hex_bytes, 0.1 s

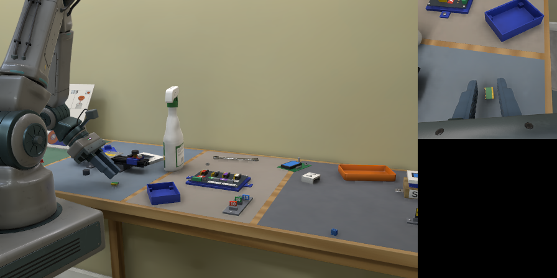R -268 342 1047, 71 70 -11, -15 0 -99, 27. Base. Camera 382, 0 23 97, 100 1 0

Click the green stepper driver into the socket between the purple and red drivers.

7DB7FF82E800800800C21800800800
